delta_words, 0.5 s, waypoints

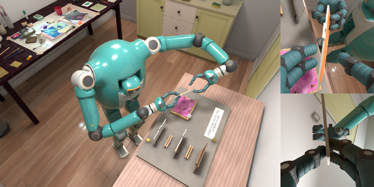R 226 886 710, 89 -25 37, -45 -54 72, 0, tips 0 -8 145, 12 7 147, -12 8 146. L 324 854 755, -80 58 -16, -50 -50 71, 29, tips 0 24 146, 12 -22 147, -12 -22 147. Base. Camera 1100, 0 77 64, 100 0 0

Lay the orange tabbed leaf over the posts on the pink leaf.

R right 8 down 71 near 14 tipaway 29 cw 7 tipleft 18 open 1t500508496i500493497m500493497 L left 3 down 15 near 5 tipnear 2 ccw 11 tipright 25 open 5t500502500i500497500m500497500 B500500500
